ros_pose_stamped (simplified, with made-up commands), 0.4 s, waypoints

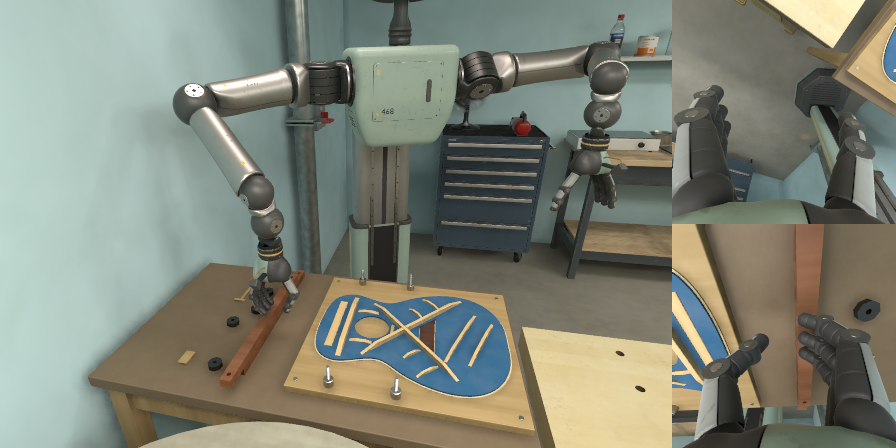R 380 -413 77, 0 0 -100, -41 -91 0, 34, tips 0 -27 145, 23 24 147, 0 25 147, -23 25 147. L 371 413 276, -1 1 -100, 0 -100 -1, 126, tips 0 76 145, 23 -74 147, 0 -74 147, -23 -74 147. Base. Camera 1226 -391 670, -90 15 -41, 17 98 -3
right_pose: {position: {x: 0.3803, y: -0.4129, z: 0.0775}, orientation: {x: 0.978, y: -0.208, z: 0.001, w: 0.000}}
right_gripper: {position: 0.0341}
right_thumb: {thumb_x: 0.0000, thumb_y: -0.0271, thumb_z: 0.1450}
right_index: {index_x: 0.0230, index_y: 0.0243, index_z: 0.1466}
right_middle: {middle_x: 0.0000, middle_y: 0.0246, middle_z: 0.1466}
right_ring: {ring_x: -0.0230, ring_y: 0.0249, ring_z: 0.1467}
left_pose: {position: {x: 0.3706, y: 0.4134, z: 0.2762}, orientation: {x: -1.000, y: 0.000, z: 0.004, w: 0.003}}
left_gripper: {position: 0.1261}
left_thumb: {thumb_x: 0.0000, thumb_y: 0.0757, thumb_z: 0.1449}
left_index: {index_x: 0.0230, index_y: -0.0741, index_z: 0.1465}
left_middle: {middle_x: 0.0000, middle_y: -0.0741, middle_z: 0.1465}
left_ring: {ring_x: -0.0230, ring_y: -0.0741, ring_z: 0.1465}
base: {forward: 0.0000, left: 0.0000, turn_left: 0.000}

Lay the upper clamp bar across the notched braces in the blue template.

right_pose: {position: {x: 0.3710, y: -0.4429, z: 0.0647}, orientation: {x: 0.978, y: -0.208, z: 0.001, w: 0.000}}
right_gripper: {position: 0.0346}
right_thumb: {thumb_x: 0.0000, thumb_y: -0.0277, thumb_z: 0.1454}
right_index: {index_x: 0.0230, index_y: 0.0247, index_z: 0.1467}
right_middle: {middle_x: 0.0000, middle_y: 0.0250, middle_z: 0.1459}
right_ring: {ring_x: -0.0230, ring_y: 0.0252, ring_z: 0.1468}
left_pose: {position: {x: 0.3706, y: 0.4136, z: 0.2761}, orientation: {x: -1.000, y: 0.000, z: 0.001, w: 0.001}}
base: {forward: -0.0004, left: -0.0001, turn_left: 0.000}
